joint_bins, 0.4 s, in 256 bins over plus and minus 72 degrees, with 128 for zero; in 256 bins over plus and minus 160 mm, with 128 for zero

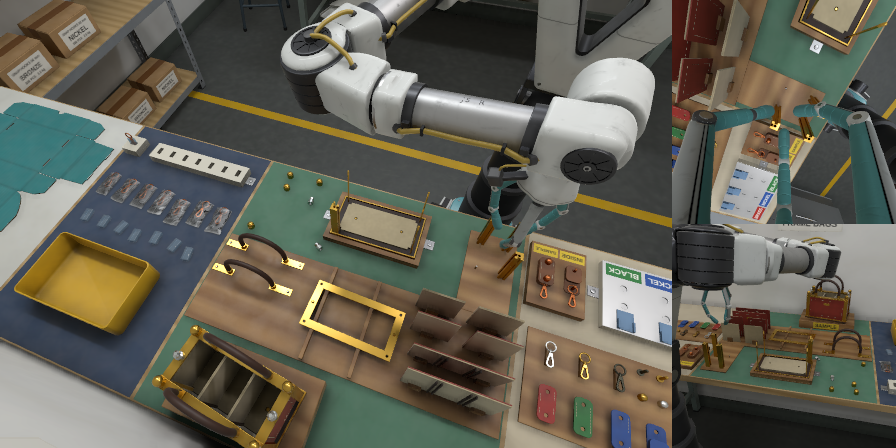R joints 79 25 -81 116 -98 99 88, 352 12 163, 0 0 -100, -100 -3 0, 29, tips 0 -21 199, 18 10 199, -18 11 199. Torso joints 393. Base. Camera 773 -84 740, -44 -28 -86, -49 87 -4

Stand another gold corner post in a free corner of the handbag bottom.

125 121 124 123 124 125 123 42 128 128 128 128 128 128 128 128 128 128 128 128 128
